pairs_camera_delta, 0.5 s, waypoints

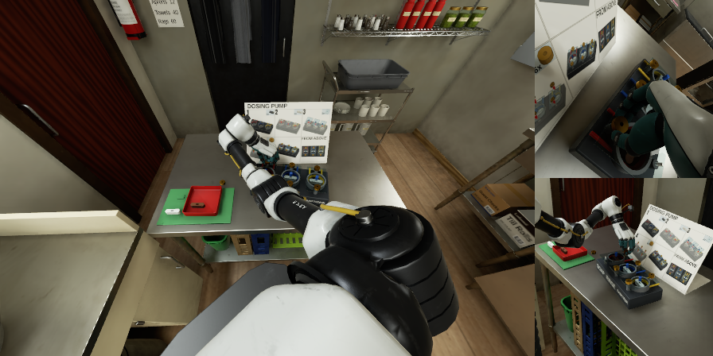R 2 -77 816, 1 64 76, 100 -2 1, 18, tips 15 29 124, 24 63 125, 6 62 125, -10 40 64, -21 39 57. Base. Head -40 50. Camera 682, 0 -64 -77

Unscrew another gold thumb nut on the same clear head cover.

position x=+0 y=+0 z=+0 rotation rx=-0.4 ry=-36.9 rz=-43.4 grip=-16 thumb thumb_x=+2 thumb_y=+25 thumb_z=-9 index index_x=-2 index_y=-12 index_z=-4 middle middle_x=-1 middle_y=-13 middle_z=-5 ring ring_x=+0 ring_y=+0 ring_z=-5 little little_x=+1 little_y=+0 little_z=-4 | base forward=+0 left=+0 turn_left=+0.0
